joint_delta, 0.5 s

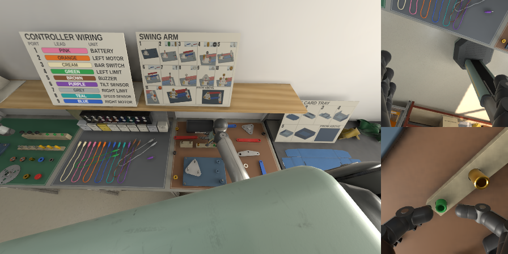R joints 1 1 -1 92 16 -93 -51, 465 -261 820, 0 -1 -100, 82 58 0, 25, tips 0 -22 129, 23 100 132, 0 20 131, -23 100 132. L joints 9 139 6 117 -77 50 -148, 361 429 1379, 0 0 -100, 0 -100 0, 126, tips 0 76 145, 23 -74 147, 0 -74 147, -23 -74 147. Torso joints 899. Base. Head -13 56. Camera 123 -15 1614, 54 -13 -83, -22 -97 0

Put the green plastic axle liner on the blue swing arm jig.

R505496506479497515498501t500500501i500504496m500500499r500504496 L499500500500500500500500 B500500500 E501500
